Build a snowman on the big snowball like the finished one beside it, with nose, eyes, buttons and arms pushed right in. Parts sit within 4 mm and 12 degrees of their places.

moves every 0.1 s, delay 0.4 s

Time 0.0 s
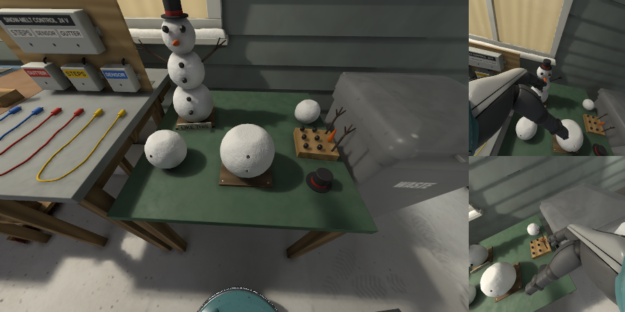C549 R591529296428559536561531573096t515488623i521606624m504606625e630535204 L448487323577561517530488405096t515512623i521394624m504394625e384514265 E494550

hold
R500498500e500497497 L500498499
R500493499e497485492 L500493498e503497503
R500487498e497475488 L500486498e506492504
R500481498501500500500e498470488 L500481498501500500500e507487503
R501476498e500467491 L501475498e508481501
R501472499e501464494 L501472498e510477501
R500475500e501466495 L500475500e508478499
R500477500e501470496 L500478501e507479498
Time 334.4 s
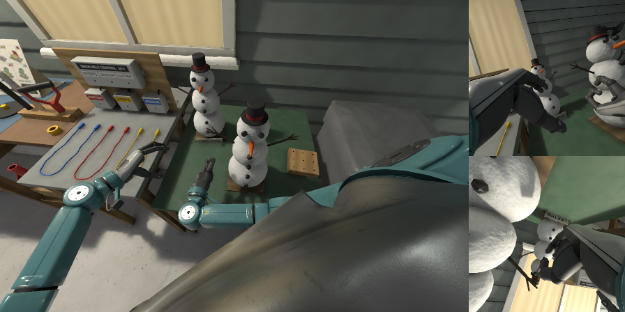C554 R480620338532448579475576560005t517532606i518561608m507544574e536610281 L437616329564565541487562423085t515503625i521403625m504404625e407596221 E467554

R511510489488491489500t500503500i500496499
R512510489488491489500t500503500e525499501
R512510489488491490500t500503500e524498502
R513510488487490490500t500504500i500499500e524498501
R513509488487490490500t500505500e524497501
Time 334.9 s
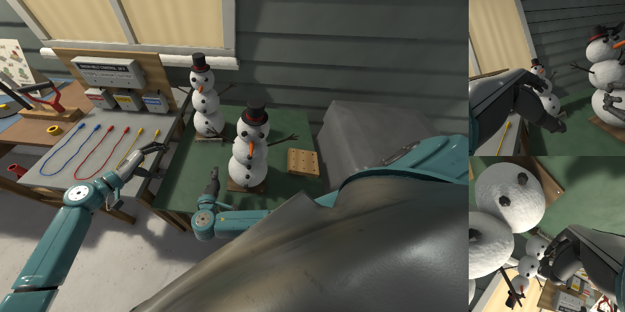C554 R483628331507465594486593535000t517536606i519553608m507544574e548612278 L437616329564564541487562423085t515503625i521403625m504404625e407596221 E467554

R514509488488490490500t500500499
R515510489488490490500t501502498i501497498m500500499
R515510488488490490500m500500497
R515510488488490490500
R516510488488489491500t500502499m500500497
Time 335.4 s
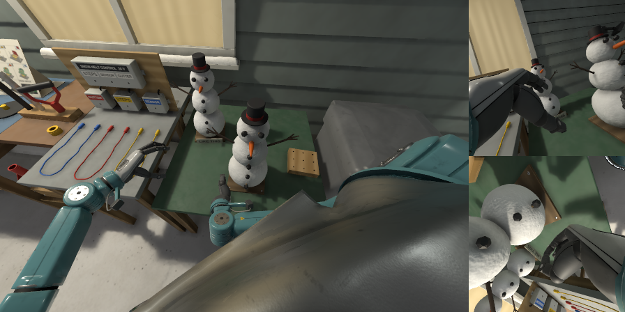C554 R489634325485489598500599511000t517540607i519552608m507544574e561611278 L437616329564565541487562423085t515503625i521403625m504404625e407596221 E467554

R517510488488489491500i500498499m500500497
R517510487488489491500
R516510488489489491500
R516511490489488491500
R516511491489488491500
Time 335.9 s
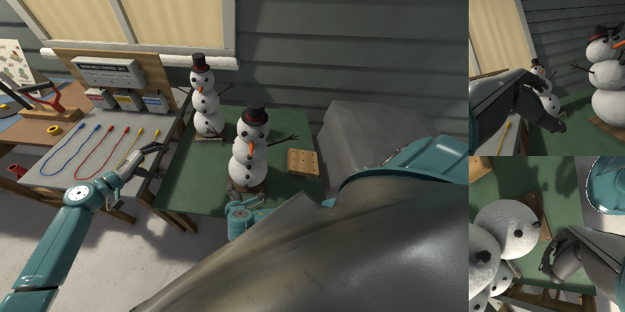C554 R497640318466515593518598491000t518540606i520551607m507544570e573607280 L437616329564565541487562423085t515503625i521403625m504404625e407596221 E467554

R516511494489488491500
R515512499489488492500
R512511510492491494500
R508509518495495496500
R504505515
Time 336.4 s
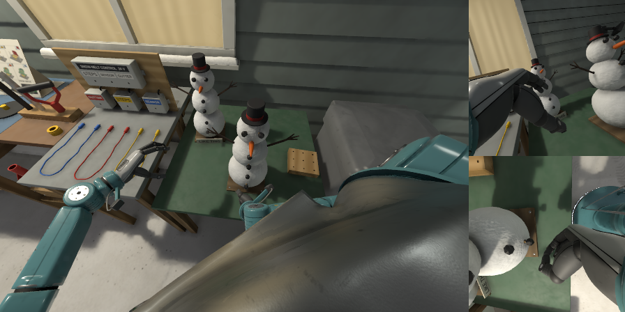C554 R505647312452540578537590477000t518540606i519551607m507544569e584602286 L437616329564565541487562423085t515503625i521403625m504404625e407596221 E467554

R502502507
Rt500501499
hold
Ri500499499
hold
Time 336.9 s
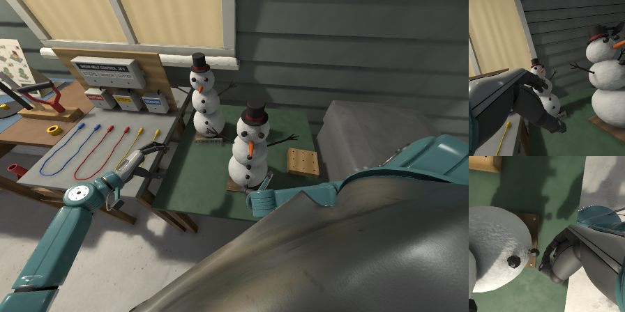C554 R509652316447552567547584473000t518540606i519551607m507544569e589596293 L437616329564565541487562423085t515503625i521403625m504404625e407596221 E467554

hold
R500501501500499500500
R500501504
R501501505
R501501504
R500501504
R500501504
hold
R501500502
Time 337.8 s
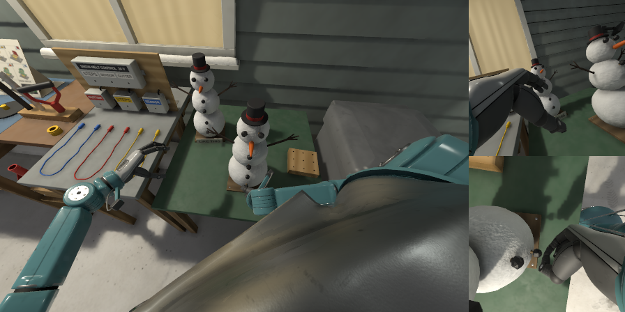C554 R509652318447552567547584473000t517539606i519551607m507544569e589595294 L437616329564565541487562423085t515503625i521403625m504404625e407596221 E467554

R501500503
R500501504
R500500500t501504498i501497499m500500499
Ri501496499m500500497
Rt501505499
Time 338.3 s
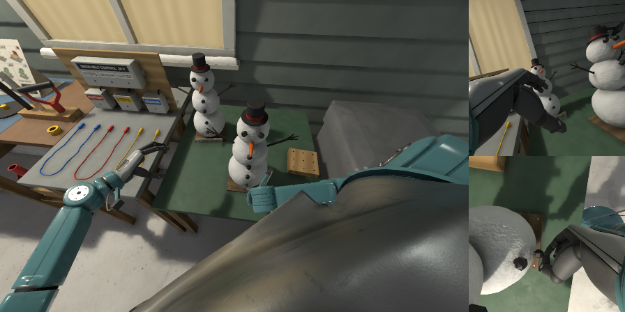C554 R510653319446552567547584473000t517539606i519551607m507544569e590595295 L437616329564565541487562423085t515503625i521403625m504404625e407596221 E467554

Rm500500497
Rm500500497
hold
R500500498t500502499i500498499m500501498
R499499494t500501499i500499500m500500501
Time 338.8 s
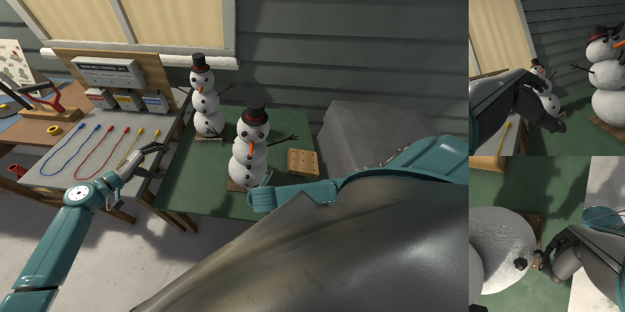C554 R510652319447552567547584473000t518540606i520550607m507544566e590595295 L437616329564565541487562423085t515503625i521403625m504404625e407596221 E467554

R498498490i500499499m500500503
R498496486t500501499i500499499
R499497487m500500503
hold
hold
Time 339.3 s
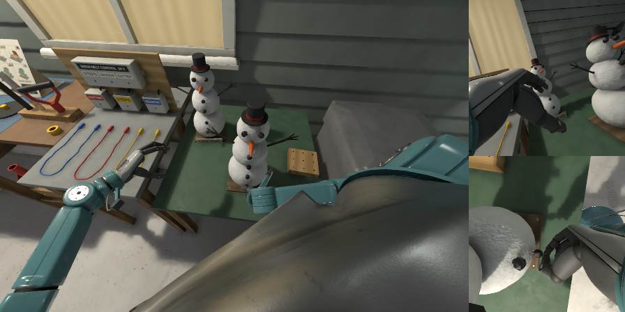C554 R510652318447552567547584473000t518540606i520551607m507545563e589595294 L437616329564565541487562423085t515503625i521403625m504404625e407596221 E467554

hold
R498497491t500500499i500501500m500500501
R497495480t500493502i499508501m500499503
R496493470t500488501i498516501m499500505
R496492467t500485500i498517500m499500506
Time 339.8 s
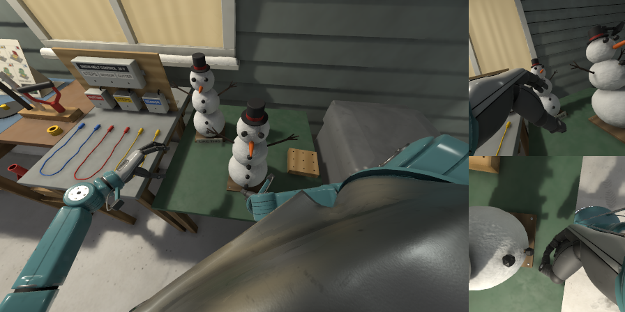C554 R509651314447552567547584473000t517540606i520551607m507544567e589596293 L437616329564565541487562423085t515503625i521403625m504404625e407596221 E467554

R496492471
R498495479m500500502
R499498490t500499500i499501500
hold
R500500500
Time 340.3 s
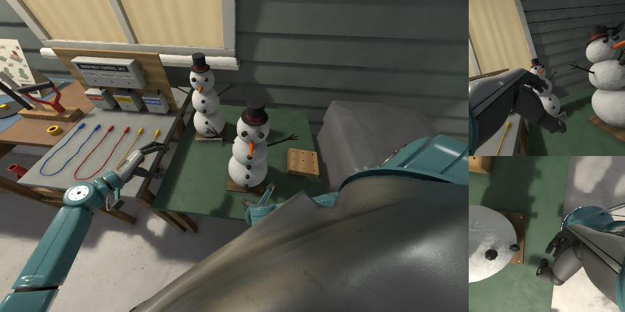C554 R507648303446552567547584473011t517529607i518565608m506544572e587599287 L437616329564565541487562423085t515503625i521403625m504404625e407596221 E467554

hold
hold
hold
hold
hold
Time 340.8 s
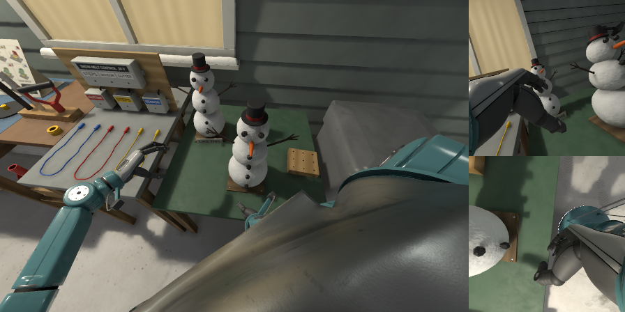C554 R507647297447552567547584473018t517524606i517570608m506544574e586601284 L437616329564565541487562423085t515503625i521403625m504404625e407596221 E467554

hold
hold
hold
hold
hold
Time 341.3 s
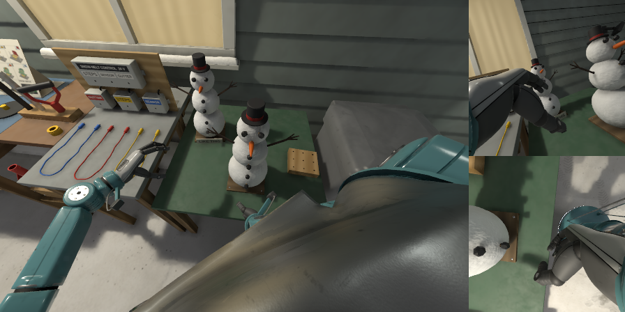C554 R507647297447552567547584473018t517524606i517570608m506544574e586601284 L437616329564565541487562423085t515503625i521403625m504404625e407596221 E467554

done
